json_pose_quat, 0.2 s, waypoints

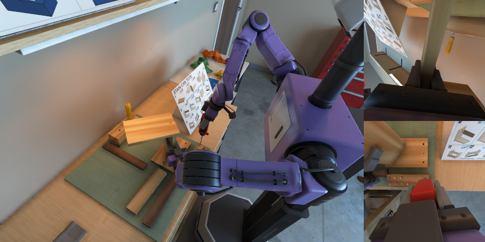R 389 -102 223, 25 -1 -97, -3 -100 0, 46. L 517 20 168, 60 -80 0, 80 60 0, 20. Base. Camera 364 580 874, 14 -70 -70, -96 -28 9
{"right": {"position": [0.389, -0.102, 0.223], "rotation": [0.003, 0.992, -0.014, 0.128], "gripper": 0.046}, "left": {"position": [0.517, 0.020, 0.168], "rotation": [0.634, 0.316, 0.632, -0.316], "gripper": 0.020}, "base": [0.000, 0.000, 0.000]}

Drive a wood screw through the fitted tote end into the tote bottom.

{"right": {"position": [0.390, -0.102, 0.248], "rotation": [0.002, 0.991, -0.016, 0.133], "gripper": 0.036}, "left": {"position": [0.517, 0.021, 0.164], "rotation": [0.634, 0.315, 0.630, -0.319], "gripper": 0.001}}
